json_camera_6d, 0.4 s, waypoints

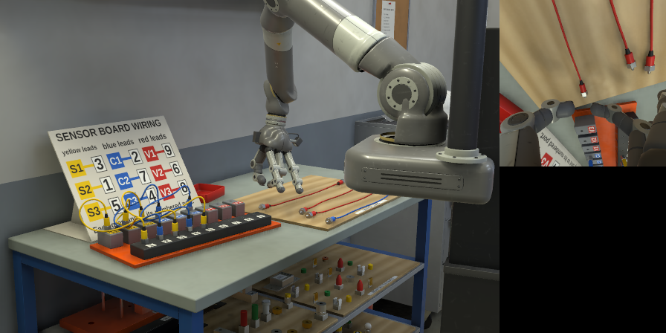R 47 54 1873, -15 98 9, 50 15 -85, 24, tips 0 -25 158, 30 125 157, 0 23 160, -30 124 158. Base. Camera 506, 1 -98 -20
{"arm": {"position": [0.047, 0.054, 1.873], "rotation": [0.852, 0.081, 0.517, 0.502, 0.153, -0.851], "gripper": 0.024, "thumb": [0.000, -0.025, 0.158], "index": [0.030, 0.125, 0.157], "middle": [0.000, 0.023, 0.160], "ring": [-0.030, 0.124, 0.158]}, "base": [0.000, 0.000, 0.000]}

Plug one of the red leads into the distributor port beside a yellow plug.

{"arm": {"position": [0.049, 0.123, 1.886], "rotation": [0.847, 0.166, 0.506, 0.484, 0.155, -0.861], "gripper": 0.025, "thumb": [0.000, -0.025, 0.158], "index": [0.030, 0.125, 0.158], "middle": [0.000, 0.023, 0.161], "ring": [-0.030, 0.126, 0.156]}, "base": [0.000, 0.000, 0.000]}
